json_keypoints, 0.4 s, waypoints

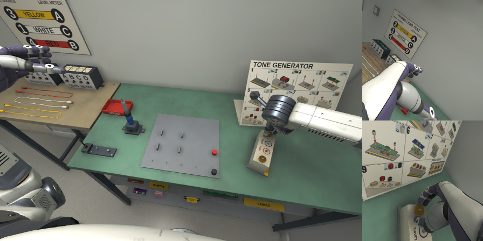R 550 -297 931, 0 0 -100, 58 -81 0, 31, tips 14 24 124, 24 69 125, 6 70 125, -10 42 58, -22 41 52. L 443 401 1247, 76 -56 -33, -61 -79 -6, 96, tips 15 12 123, 21 -106 124, 4 -106 125, -13 -107 122, -28 -104 102. Base. Camera 127 12 1445, 64 10 -76, 15 -99 0
{"right": {"points": [550.1, -296.8, 1050.6, 534.8, -276.0, 930.7, 564.6, -317.4, 930.5], "thumb": [14.5, 23.7, 124.3], "index": [24.1, 69.1, 125.0], "middle": [6.1, 70.4, 125.1], "ring": [-9.7, 41.9, 57.7], "little": [-22.2, 40.6, 52.2]}, "left": {"points": [351.5, 467.3, 1286.8, 407.6, 354.6, 1243.2, 478.0, 446.5, 1250.5], "thumb": [15.0, 12.0, 123.1], "index": [21.1, -105.6, 124.2], "middle": [4.0, -106.2, 125.3], "ring": [-12.6, -106.9, 121.5], "little": [-28.2, -104.4, 102.2]}, "base": [0.0, 0.0, 0.000]}

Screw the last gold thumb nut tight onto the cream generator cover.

{"right": {"points": [549.3, -296.9, 1050.1, 523.5, -290.7, 930.1, 575.1, -302.0, 930.1], "thumb": [14.4, 21.9, 124.5], "index": [24.1, 70.2, 125.0], "middle": [6.0, 71.6, 125.1], "ring": [-9.6, 40.3, 65.3], "little": [-21.5, 39.0, 58.3]}, "left": {"points": [351.2, 466.9, 1287.1, 407.4, 354.2, 1243.4, 477.8, 446.1, 1250.8]}, "base": [0.0, 0.1, 0.000]}
